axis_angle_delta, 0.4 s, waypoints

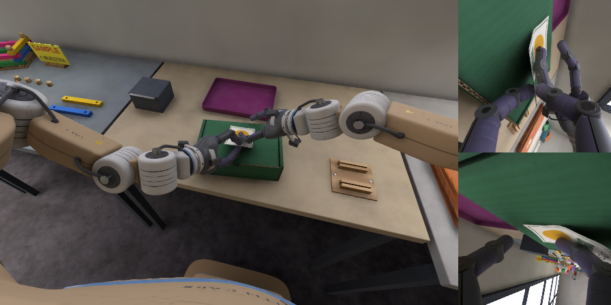R 529 58 94, 38 70 -61, -92 34 -19, 50, tips 0 -34 146, 0 33 146. L 438 71 108, 75 -50 -44, 50 0 86, 0, tips 0 9 145, 0 -6 145. Base. Head 13 52. Camera 99 17 526, 59 14 -80, 22 -97 0

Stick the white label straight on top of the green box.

right position: -0.2 0.0 -0.5; rotation: -0.92 -0.03 0.39 0.7; gripper: 6.4; thumb: 0.0 0.0 0.0; index: 0.0 1.5 0.2
left gripper: 2.0; thumb: 0.0 0.9 0.0; index: 0.0 -1.4 0.2
base: 0.0 0.0 0.0
